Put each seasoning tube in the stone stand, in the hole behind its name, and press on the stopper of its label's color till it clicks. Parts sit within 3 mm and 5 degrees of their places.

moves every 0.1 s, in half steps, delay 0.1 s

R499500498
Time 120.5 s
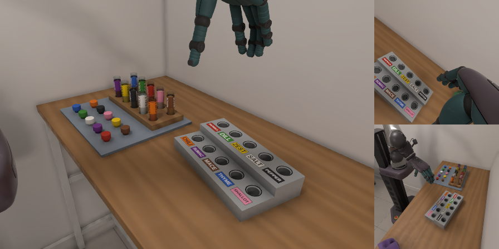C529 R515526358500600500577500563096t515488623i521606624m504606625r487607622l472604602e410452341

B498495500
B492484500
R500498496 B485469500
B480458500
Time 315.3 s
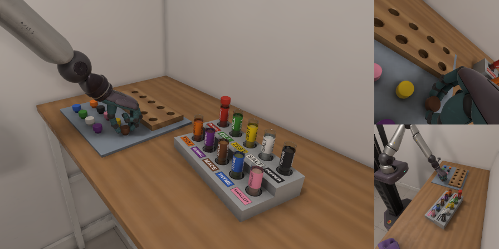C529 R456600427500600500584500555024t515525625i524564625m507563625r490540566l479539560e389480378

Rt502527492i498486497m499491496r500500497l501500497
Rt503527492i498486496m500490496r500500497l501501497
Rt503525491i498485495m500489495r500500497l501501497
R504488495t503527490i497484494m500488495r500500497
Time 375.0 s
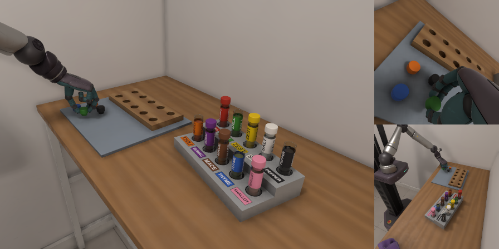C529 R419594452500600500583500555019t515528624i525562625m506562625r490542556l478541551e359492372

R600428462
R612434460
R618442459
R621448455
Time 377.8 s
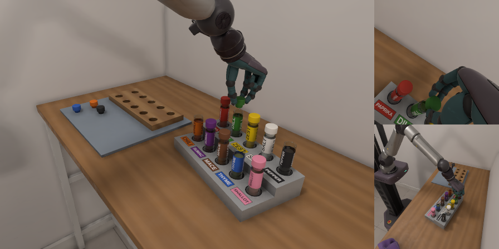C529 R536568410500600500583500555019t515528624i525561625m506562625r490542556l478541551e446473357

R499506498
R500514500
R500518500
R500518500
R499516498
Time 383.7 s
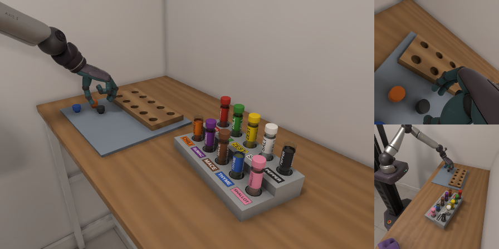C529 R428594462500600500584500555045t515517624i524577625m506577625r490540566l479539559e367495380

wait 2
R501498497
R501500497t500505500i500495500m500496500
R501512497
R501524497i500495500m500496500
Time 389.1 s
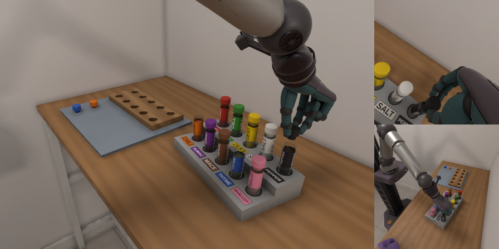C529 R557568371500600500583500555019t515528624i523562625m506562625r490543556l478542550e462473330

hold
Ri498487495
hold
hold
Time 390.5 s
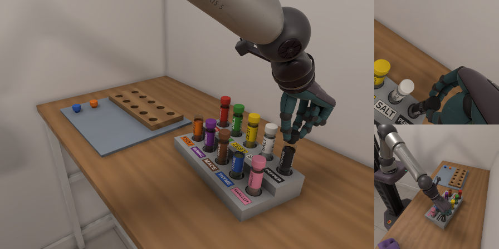C529 R557570371500600500583500555019t515528624i524562625m506562625r490543556l478542550e463473330

R497518499
hold
hold
R497500499
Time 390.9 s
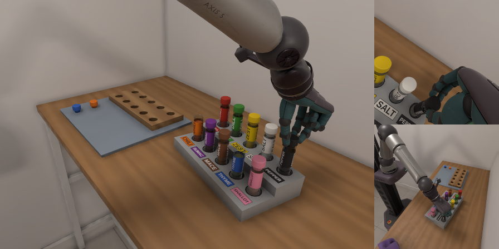C529 R557573371500600500584500555019t515528624i524562625m506562625r490543556l478542550e464475330

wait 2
R499502498t503525491i497484494m500491496
R499504498t504526491m500490496
R499508498t504527491i497483494
R497510499t504530489i497481493m500488495
R497512499t505534486i497480492m500486494
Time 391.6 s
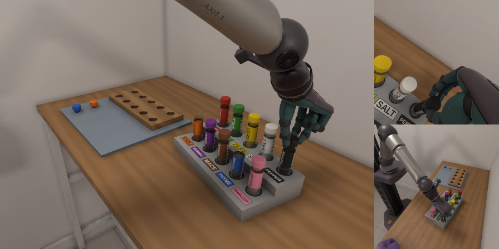C529 R557573371500600500583500555019t515528624i524562625m506562625r490543556l478542550e464475330

R497514499t505537484i496478491m500485493
hold
hold
Rt506537483
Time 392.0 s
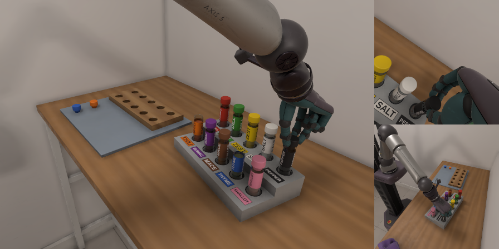C529 R557573371501600500584499555019t514528624i523562625m507562625r490543556l478542550e465475330

R496514497
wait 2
R496518497
R496522497
R496526497
R496528497
Rt505537483i498480492m499484492
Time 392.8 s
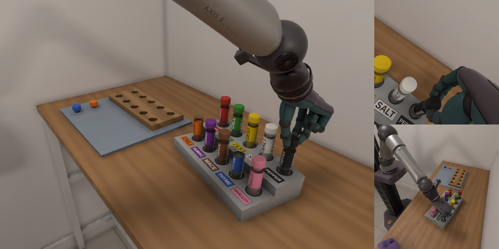C529 R557574371501600500584499555019t514528624i523562625m507562625r490543556l478542550e465475330

hold
hold
R495510498t502520494i497490497m499491497
R495496498t500499500i499500500m499500500
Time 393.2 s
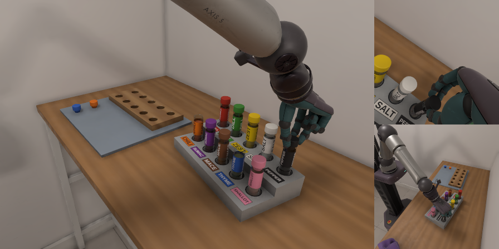C529 R557574371501600500584499555018t514529624i526561625m507562624r490543556l478542550e465475330

R495494498t500498500i498503500m500502500
Rt500497500i499505500m500504500
Rt501492500i499511500m500510500r500499502l500499501
Rt501488500i499514500m500514500r501497503l501498505
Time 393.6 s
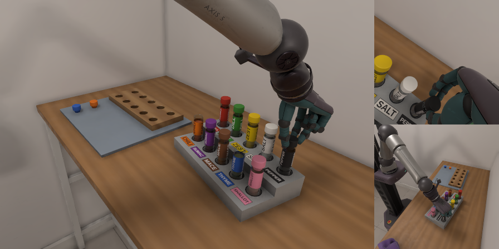C529 R557574371500600500583500555026t514525624i524566625m507566625r490543556l478542550e464475330

R499496498t501493500i500509500m500510500r500499505l500499504
Rm500504500r500499503l501499506
Rr500501505
R496486502l501499504
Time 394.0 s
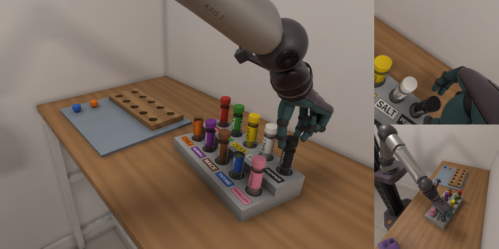C529 R557573371500600500583500555046t515516624i524577625m507577625r490541561l478540556e464475330

R489462506t500501501
R466446522r500500502
R428450544
R397466562r500499501
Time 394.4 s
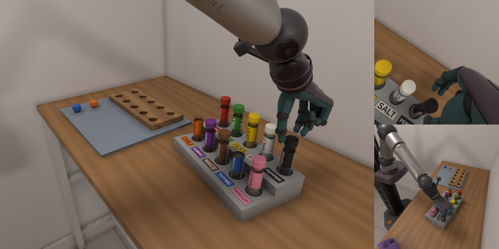C529 R554567373500600500583500555045t515517625i524577625m507577625r490541565l479539559e459470332

R379484572r500499501
R374496574
R374502574
R374506574
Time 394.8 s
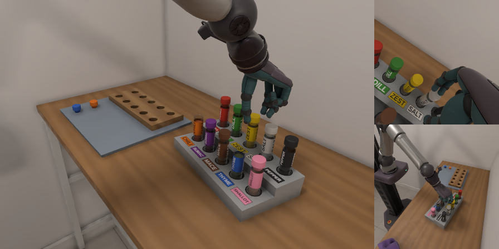C529 R535565385500600500584500555044t515517625i524577625m507577625r490540566l479539559e445463338

R374510574
R374512574
R374514574
R374514574
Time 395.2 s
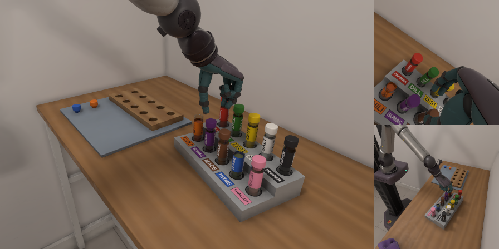C529 R516566396500600500584500555044t515517625i524577625m507577625r490540566l479539559e435461343

R373516573
R374518574
R374518574
R374520574
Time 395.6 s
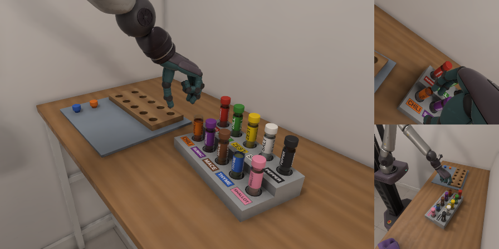C529 R493569411500600500584500555044t515517625i524577625m507577625r490540566l479539559e415461354

R376520574
R375520572
R375520572
R374520574e391542537
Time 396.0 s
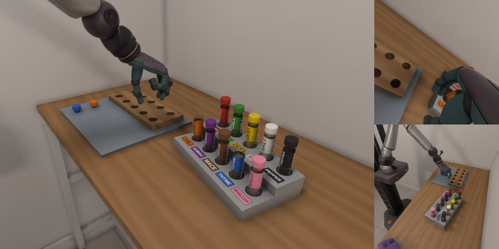C529 R472573424500600500584500555044t515517625i524577625m507577625r490540566l479539559e398465362

R376522574e391548534
R376524574
R375524572
R375526572
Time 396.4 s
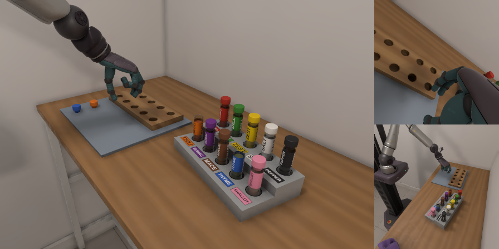C529 R451577437500600500584500555044t515517625i524577625m507577625r490540566l479539559e380473367

R378526573
R378530573
R378532573
R379536570
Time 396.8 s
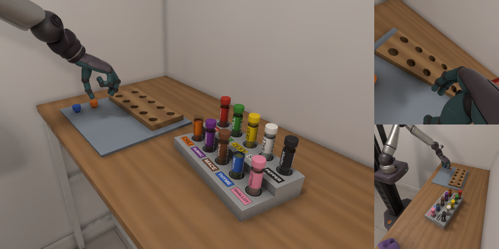C529 R430582450500600500584500555044t515517625i524577625m507577625r490540566l479539559e366484370

R380542569
R395548562
R417552548
R446544530
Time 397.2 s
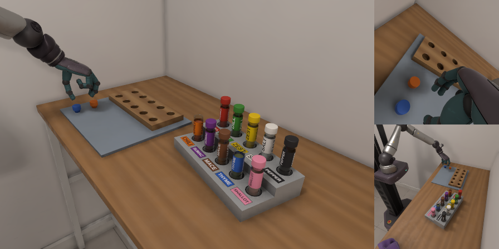C529 R411589461500600499584500555044t515517625i524577625m507577625r490540566l479539559e357496374

R472528515
hold
hold
hold
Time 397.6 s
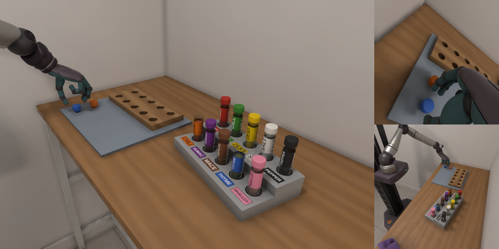C529 R406594464500600500584500555044t515517625i524577625m507577625r490540566l479539559e355499375

hold
hold
hold
R503496496
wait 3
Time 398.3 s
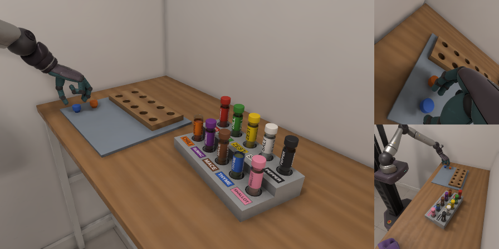C529 R406594464500600500583500555044t515517625i524577625m507577625r490540566l479539559e356499375

hold
R501512497t500506500i500495500m500496501
R504526498
R504534498i500495500m500496500
R502530499t500505500i500495500m500494500
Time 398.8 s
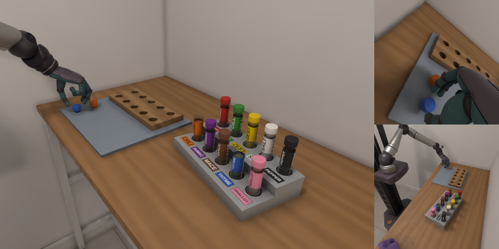C529 R406597464500600500583500555036t515522625i524572625m507573626r490540566l479539559e356500375

R501520497t500505500i500495500
Rt500505500i500495500m500495500
Rt500506500i500495500m500495500
R501500497t500506500i500495500m500495500
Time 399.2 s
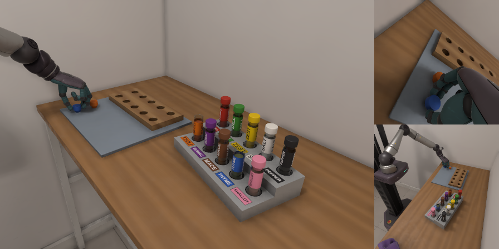C529 R406600464500600500584500555024t515528625i524566625m507566625r490540566l479539559e355502377

Rt500501499i499500500m500495500
Rt501511497i499495499m499495498r500500499
Rt502522493i498490497m499491496r500500497l500500497
Rt502526491i498488496m499490495
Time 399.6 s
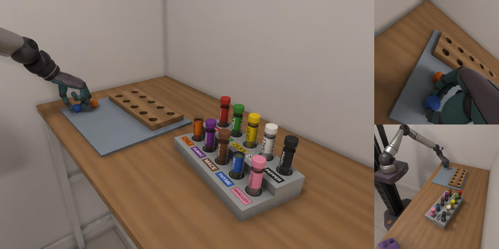C529 R406600464500600500584500555021t515529625i524565626m506564625r490540565l479539559e355502377

Rt501521493i499490497m500492496r500500497l501500497
Rr500500497l501501498
Rm500491496l501501498
Rt502520493i498490497r500500497l500500498
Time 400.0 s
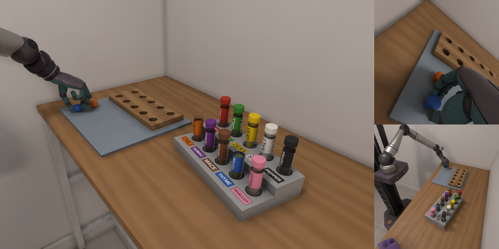C529 R406600464500600500583500555020t515530624i525565625m506565625r490540561l479540555e355502377

R508486494t503521493i498489497m499490496l500500498
R519466485r500501497l500500498
R542446467l500501498
R570434448i498488496m500490496
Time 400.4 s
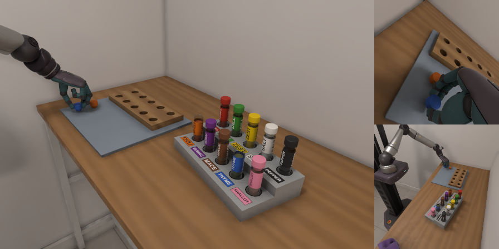C529 R409596462500600500583500555019t515530624i525565626m505564625r491541558l479540553e357498375

R593436431r499501498l500501499
R608442421
R612452417t502523492i497488496m500490496r499501499l500501499
R614458416t503526490i497486495m500489495r500501499
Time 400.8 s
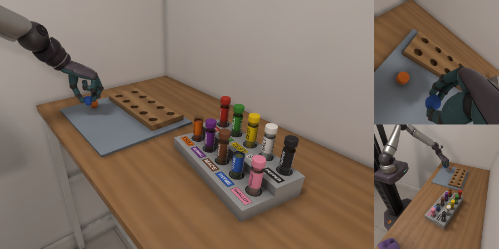C529 R426586450500600500583500555019t515530624i525565625m506564625r490542556l478541551e365485371

R616462415t503529488i497485494m500487494
R615464413t504530488
R615466413i497484495r500501500
R615468413i497484495
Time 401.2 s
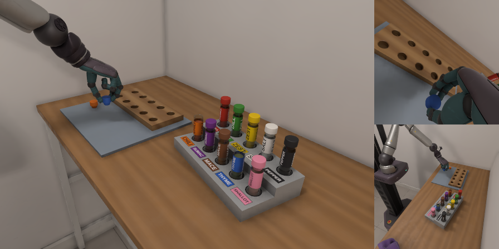C529 R445580436500600500583500555019t515531624i524565625m506564625r490543556l478542551e378473366

R618470414
R618472414
R617472412
R617474412
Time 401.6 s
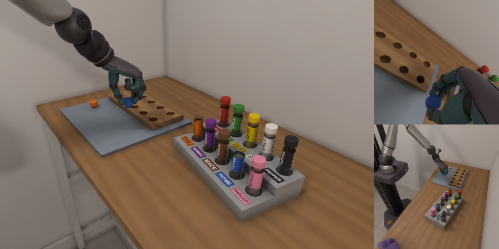C529 R465575422500600500583500555019t515531624i524565625m506564625r490543556l478542551e395464360

R617474412
R617474412
R617476412
R618476411
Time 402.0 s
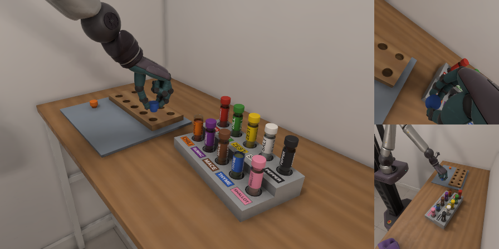C529 R484572408500600500583500555019t515531624i524565625m506564625r490543556l478542551e412459351

R619480413
R620480410
R619484409
R619486409
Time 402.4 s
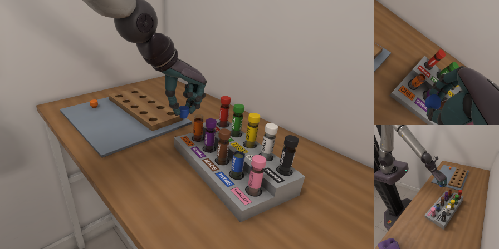C529 R502569395500600499583500555019t515531624i524565625m506564625r490543556l478542551e425458343

R620496410
R620504410
R607518420
R581534435
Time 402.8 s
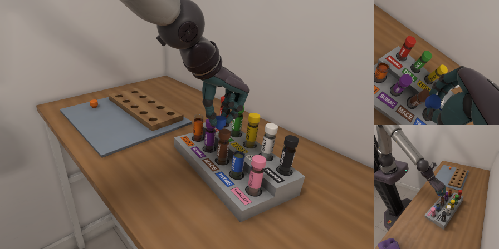C529 R524569379500600500583500555019t515531624i524565625m506564625r490543556l478542551e443461330

R550536458
R525526478
hold
hold
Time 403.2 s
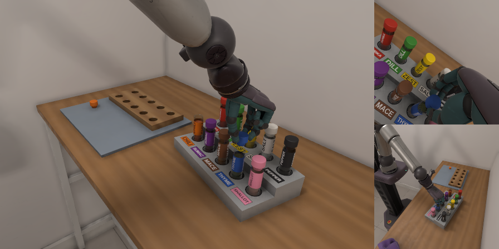C529 R531574374500600500583500555019t515531624i524565625m506564625r490543556l478542551e450464326

hold
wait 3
R496500500
hold
Rt503529488i497483494m500487495
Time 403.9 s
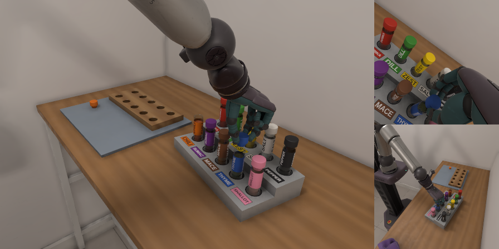C529 R531574374500600500583500555019t515531624i524565625m506564625r490543556l478542551e450464326

hold
R499498498
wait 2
R498506496
R497514495
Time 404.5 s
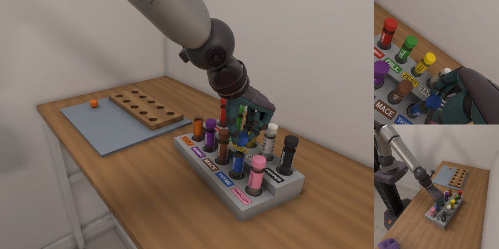C529 R531574374500600500583500555019t515531624i525565625m506565625r490543556l478542551e450464326

R497518495
R498518496
R499518498
R497518499
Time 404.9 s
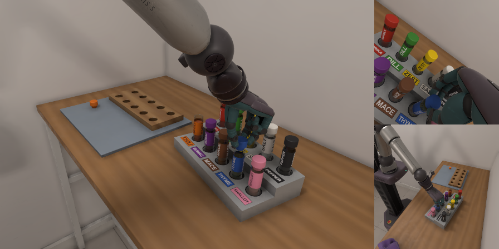C529 R531577373500600500583500555019t515531624i525565625m506565625r490543556l478542551e452465326

R499512498
R499506498
hold
hold
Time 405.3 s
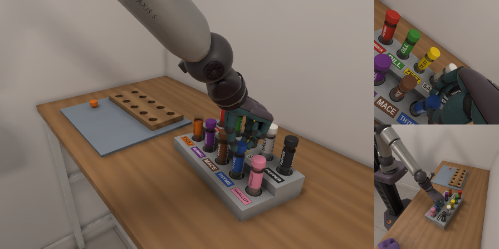C529 R531579373500600500583500555019t515531624i525565625m506565625r490543556l478542551e453466326

R497502499t505532486i496481493m499485494
R497506499t505535484i496479492m499483493
R497510499t505535483m499483492
R497514499
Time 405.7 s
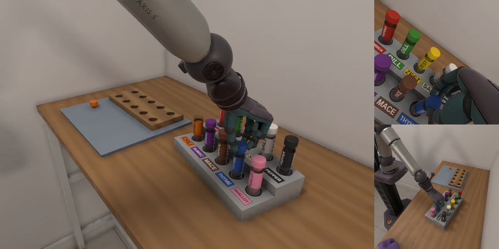C529 R531579374501600500584500555018t515531624i524565625m505564625r490543556l478542551e454466326

R497518499i497478491
R496524497
R496526497
R496528497t505537483i496482494
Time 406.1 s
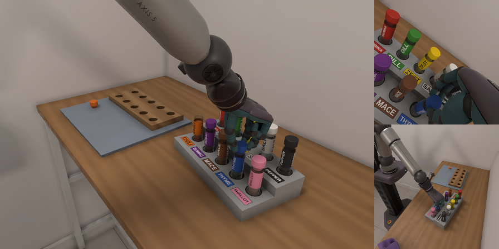C529 R531580374501600500584499555018t515531624i525564625m505563624r490543556l478542551e455466326

hold
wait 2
R496510497t502520493i499490497m501492497
R496498497t500499500i500499500m500499500
R496496497t500498500i500502500m500502500
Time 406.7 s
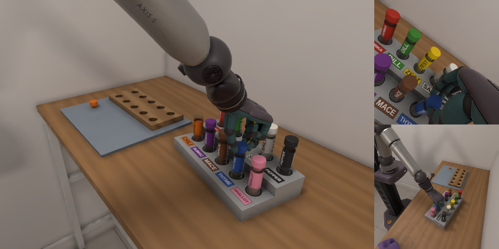C529 R531580374501600500584499555019t515530624i524565625m505564624r490543556l478542551e454466326

Rt500496500i500504500m499504500
Rt500490500i500511500m500511500r500499502l500499501
Rt500487500i500513500m501514501r500500504l501497503
Rt500491500i500507500m502508501r500499505l500499504
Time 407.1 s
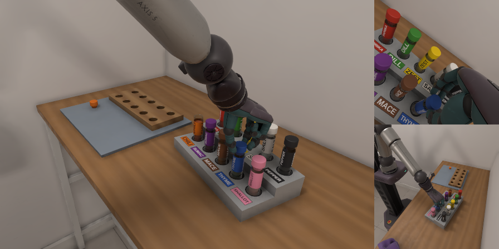C529 R531580373500600500583500555034t515523624i524573625m504572624r490543557l478541551e454466326

Rt500497500i500501500m501502501r500497505l500499503
R496484502r500497504l500501504
R492460506m500499500r500498503l501499504e471484513
R473444525r500500502l501499504e449474527
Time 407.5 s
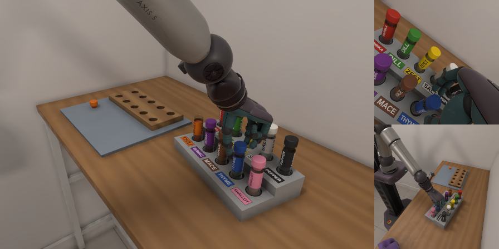C529 R530579374500600500583500555045t514517624i524576625m506577625r490540563l478540556e452465326

R442446553r500500502e428468544
R412462577e420472558
R396480590r500501501e417478566
R391492593e417486570
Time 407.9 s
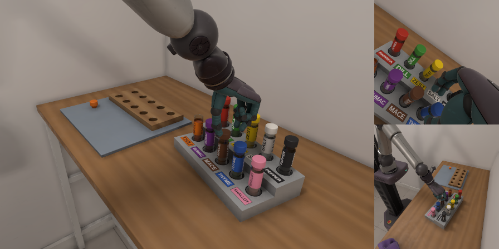C529 R523571381500600500583500555044t514517624i524576625m506576625r490540565l479539559e443461332

R391500593e416492573
R391504593
R389508594
R390510596
